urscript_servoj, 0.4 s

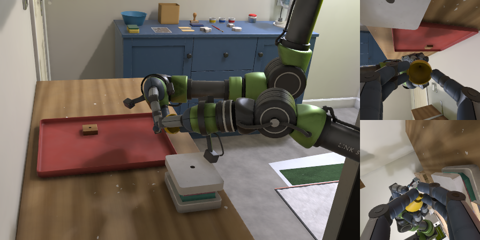R joints 18 -1 88 113 -91 106, 476 -102 136, 8 96 -26, -35 -22 -91, 0, tips 0 -11 145, 12 4 145, -12 8 146. L joints -27 -18 123 -1 -30 -116, 455 -60 157, 34 -81 -48, 94 29 18, 35, tips 0 27 145, 12 -25 146, -12 -25 146. Torso joints 684. Base. Camera 649 675 532, -24 -87 -43, -97 24 6
servoj([0.3067, -0.0209, 1.5280, 1.9637, -1.5871, 1.8581]) # right
rq_move(255) # right
set_thumb([0.000, -0.011, 0.145]) # right
set_index([0.012, 0.004, 0.145]) # right
set_middle([-0.012, 0.008, 0.146]) # right
servoj([-0.4771, -0.3128, 2.1519, -0.0199, -0.5236, -2.0262]) # left
rq_move(185) # left
set_thumb([0.000, 0.027, 0.145]) # left
set_index([0.012, -0.025, 0.146]) # left
set_middle([-0.012, -0.025, 0.146]) # left
set_torso([0.684])
set_base([0.000, 0.000, 0.0000])

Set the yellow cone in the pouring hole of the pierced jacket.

servoj([0.3065, -0.0208, 1.5280, 1.9639, -1.5863, 1.8580]) # right
rq_move(250) # right
set_thumb([0.000, -0.013, 0.144]) # right
set_index([0.012, 0.006, 0.144]) # right
set_middle([-0.012, 0.011, 0.147]) # right
servoj([-0.4771, -0.3132, 2.1522, -0.0185, -0.5243, -2.0272]) # left
rq_move(215) # left
set_thumb([0.000, 0.018, 0.142]) # left
set_index([0.012, -0.020, 0.145]) # left
set_middle([-0.012, -0.019, 0.144]) # left
set_base([0.000, 0.000, 0.0001])
